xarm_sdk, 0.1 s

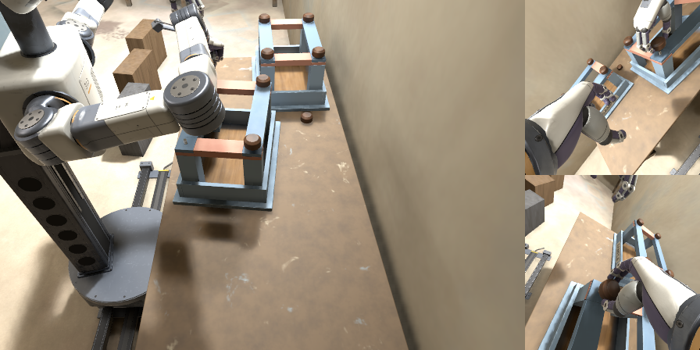R 446 104 246, 0 -1 -100, 48 88 -1, 39, tips 15 20 124, 24 73 125, 6 73 125, -10 42 56, -22 41 51. L 420 361 312, 0 0 -100, -83 56 0, 63, tips 15 -8 124, 24 -86 126, 6 -86 126, -10 -40 66, -21 -39 60. Camera 380 -898 821, 16 67 -73, 97 -24 -1
right.set_servo_cartesian([445.7, 103.7, 245.7, -179.5, 0.1, 151.1])
right.set_gripper_position(342)
right.move_thumb(14.5, 19.6, 124.2)
right.move_index(23.8, 73.4, 125.3)
right.move_middle(6.0, 73.2, 125.5)
right.move_ring(-9.9, 42.2, 56.2)
right.move_little(-21.8, 41.5, 50.9)
left.set_servo_cartesian([420.0, 360.5, 312.0, -179.8, 0.1, -123.9])
left.set_gripper_position(558)
left.move_thumb(14.9, -7.6, 124.1)
left.move_index(24.1, -85.6, 125.6)
left.move_middle(6.4, -85.5, 125.7)
left.move_ring(-9.8, -40.4, 65.9)
left.move_little(-21.0, -39.4, 59.6)

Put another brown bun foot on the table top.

right.set_servo_cartesian([442.8, 108.7, 240.7, -179.9, -0.1, 152.1])
right.set_gripper_position(210)
right.move_thumb(15.2, 34.5, 121.2)
right.move_index(23.0, 64.7, 123.6)
right.move_middle(6.5, 65.5, 123.1)
right.move_ring(-10.4, 41.7, 56.8)
right.move_little(-21.4, 41.5, 50.8)
left.set_servo_cartesian([420.0, 360.0, 312.1, -179.7, 0.1, -123.8])
left.set_gripper_position(559)
left.move_thumb(14.7, -7.7, 124.1)
left.move_index(24.0, -85.4, 125.6)
left.move_middle(6.4, -85.4, 125.7)
left.move_ring(-9.8, -40.4, 65.7)
left.move_little(-21.6, -39.4, 59.6)
